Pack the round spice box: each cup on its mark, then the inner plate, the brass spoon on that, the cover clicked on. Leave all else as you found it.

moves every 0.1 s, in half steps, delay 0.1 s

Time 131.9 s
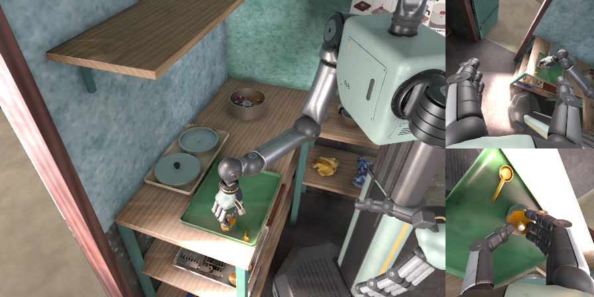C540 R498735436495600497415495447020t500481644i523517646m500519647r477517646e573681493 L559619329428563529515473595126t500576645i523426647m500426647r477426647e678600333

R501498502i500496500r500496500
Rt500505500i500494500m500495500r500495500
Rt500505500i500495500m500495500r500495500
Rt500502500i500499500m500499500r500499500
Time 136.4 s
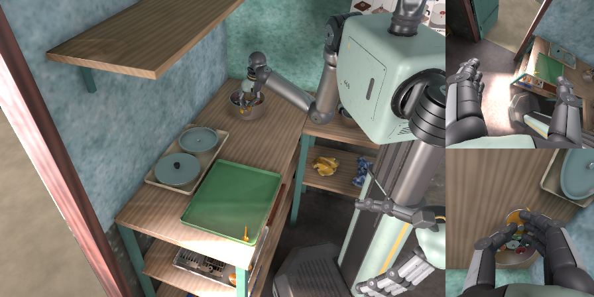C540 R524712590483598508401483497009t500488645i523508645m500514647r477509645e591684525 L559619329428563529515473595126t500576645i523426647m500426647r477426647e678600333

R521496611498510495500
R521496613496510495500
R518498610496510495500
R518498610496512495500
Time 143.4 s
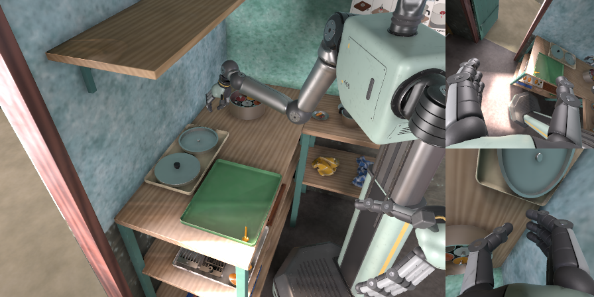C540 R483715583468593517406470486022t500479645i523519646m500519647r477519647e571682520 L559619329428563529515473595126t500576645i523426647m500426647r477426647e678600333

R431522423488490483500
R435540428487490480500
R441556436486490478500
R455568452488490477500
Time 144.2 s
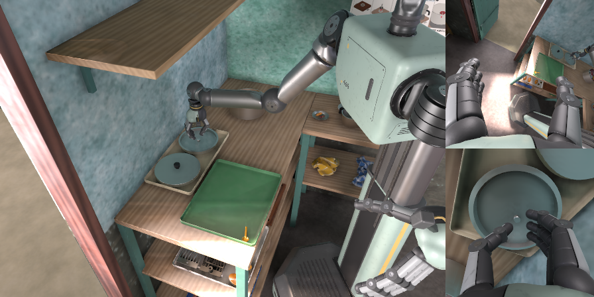C540 R462736560495600500403495477022t500479645i523519646m500519647r477519647e547669523 L558619329428563529515473595126t500576645i523426647m500426647r477426647e679600333

R503506501499498498500
hold
hold
R503500501
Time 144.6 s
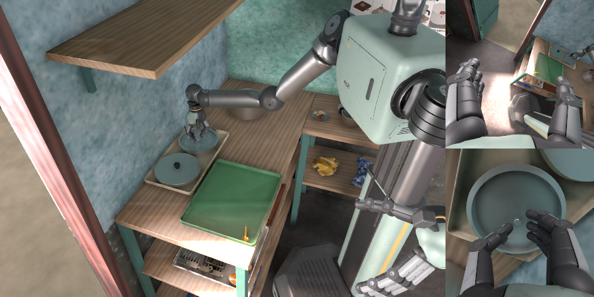C540 R462738560496600499403496476022t500479645i523519646m500519647r477519647e545668524 L559619329428563529515473595126t500576645i523426647m500426647r477426647e679600333

hold
hold
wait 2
R502498504
hold
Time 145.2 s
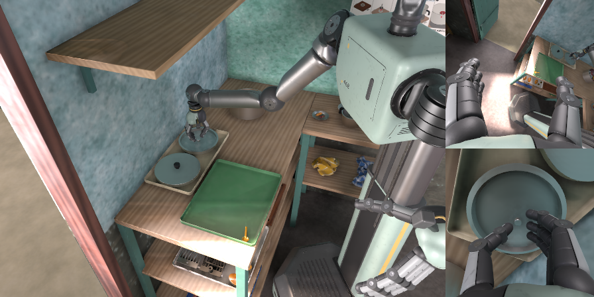C540 R463738560496600499403496476022t500479645i523519646m500519647r477519647e545668524 L559619329428563529515473595126t500576645i523426647m500426647r477426647e679600333

hold
R503500501
hold
R503500501
R503504503
R504508505
R504508505
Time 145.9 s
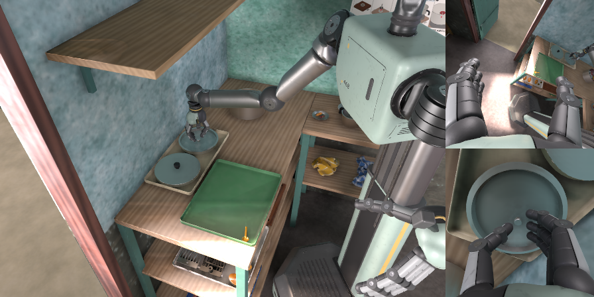C540 R463739561496600499403496476022t500479645i523519646m500519647r477519647e545668524 L559619329428563529515473595126t500576645i523426647m500426647r477426647e679600333

R504508505
R503510503
R503510501
R503508501
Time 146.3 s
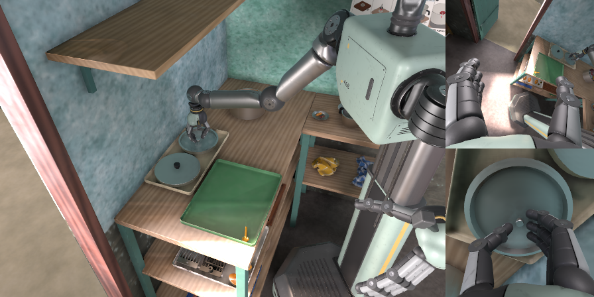C540 R463741561496600499403496476022t500479645i523519646m500519647r477519647e545668524 L559619329428563529515473595126t500576645i523426647m500426647r477426647e679600333

R503508501
R503510501
R501510502
R501510502
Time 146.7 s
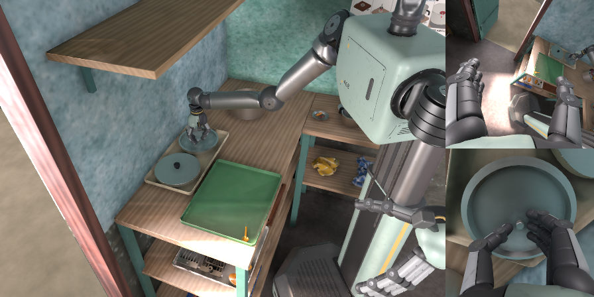C540 R463743561496600499403496476022t500479645i523519646m500519647r477519647e544667524 L559619329428563529515473595126t500576645i523426647m500426647r477426647e679600333

R501506502
R503498501
hold
hold
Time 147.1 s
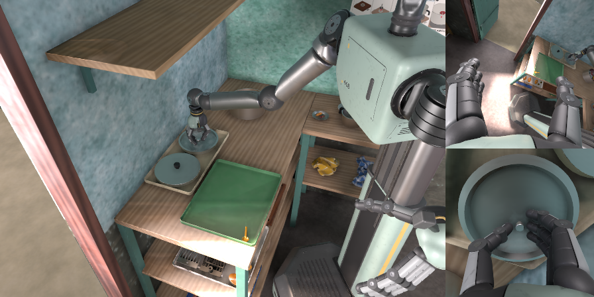C540 R463744561496600499403496476022t500479645i523519646m500519647r477519647e544667524 L559619329428563529515473595126t500576645i523426647m500426647r477426647e679600333

hold
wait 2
R502498499i500499500m500498500r500498500
R502498499499500498500t500504500i500496500m500495500r500495500
Ri500495500m500494500r500494500
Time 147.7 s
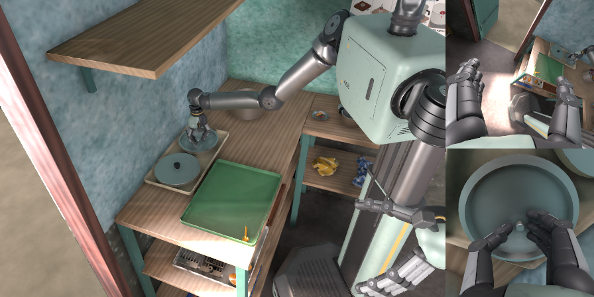C540 R463744561496600499403496476022t500479645i523519646m500519647r477519647e544667524 L559619329428563529515473595126t500576645i523426647m500426647r477426647e679600333

R501500502t500504500i500495500m500494500r500494500
Rt500504500i500495500m500494500r500494500
Rt500504500i500495500
Rt500501500i500500499m500498499r500499499
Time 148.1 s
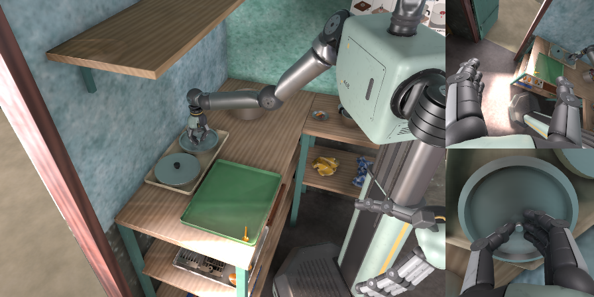C540 R463744561497600499403497476013t500483645i523514647m500513647r477513647e544667524 L559619329428563529515473595126t500576645i523426647m500426647r477426647e679600333

Rt500503498i500500499m500497498r500499498
Rt500506497i500499499m500495497r500498498
Rm500495498
Rt500506498r500498500
R503496501
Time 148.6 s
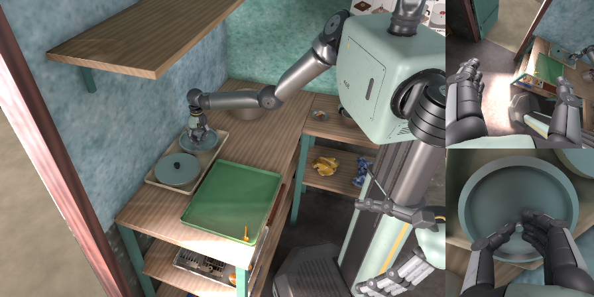C540 R463744561497600499403497476011t500484644i523511645m500513647r477509645e544667524 L559619329428563529515473595126t500576645i523426647m500426647r477426647e679600333

R502490499m500494498
R502476499i500499500
R503462501m500493498
R504442505501502502500
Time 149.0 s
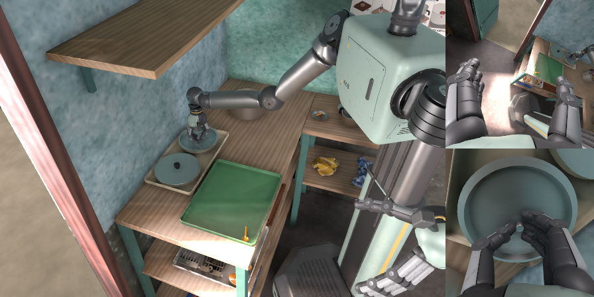C540 R463741561497600499403497476011t500485644i523510645m500514647r477508645e544667524 L559619329428563529515473595126t500576645i523426647m500426647r477426647e679600333

R510426509501504502500
R528420529499508503500
R549428551500512504500
R566446569500512504500
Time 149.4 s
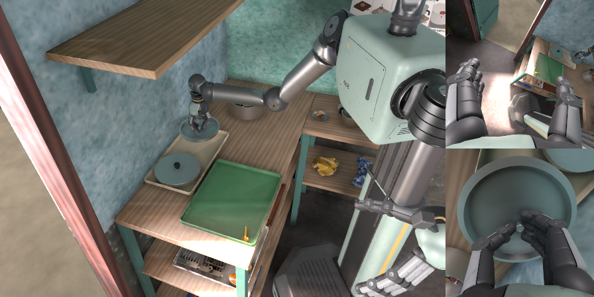C540 R469724567494600500402494482011t500485644i523510645m500514647r477508645e552671528 L558619329428563529515473595126t500576645i523426647m500426647r477426647e679600333

R574466579502512504500
R579480585502514504500
R576490582501514502500
R579494585501514502500
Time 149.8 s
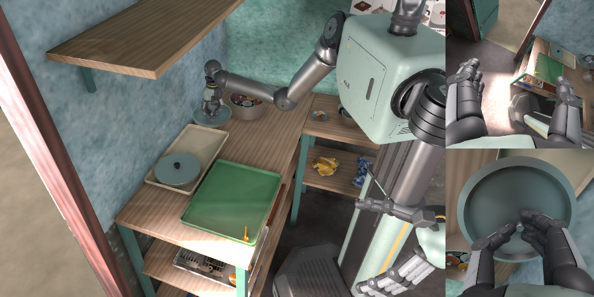C540 R483720582492600501401492490011t500485644i523510645m500514647r477508645e560674533 L559619329428563529515473595126t500576645i523426647m500426647r477426647e679600333

R578496583501514502500
R581498585500514500500
R579498585500514500500
R578498583500514500500m500492497r500499500
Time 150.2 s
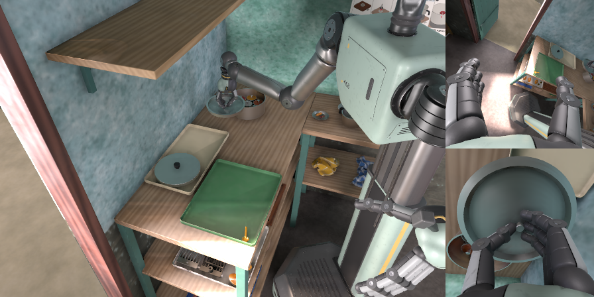C540 R500719600491600502400491500011t500485644i523510645m500514647r477508645e567676537 L559619329428563529515473595126t500576645i523426647m500426647r477426647e678600333

R579498585500514500500
R576498582500512500500
R571498578500512500500
R561500565499510498500
